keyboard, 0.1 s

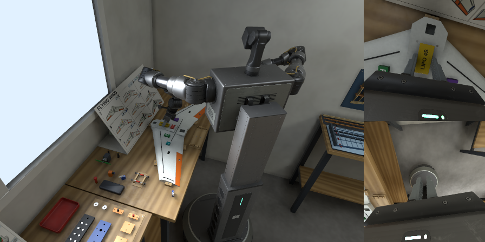R 544 945 1409, 0 100 0, 99 0 -14, 12. L -77 1063 1301, -34 93 11, 31 0 95, 35. Base. Camera 1116, 3 62 78, 100 -4 0

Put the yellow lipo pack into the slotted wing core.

L> z15
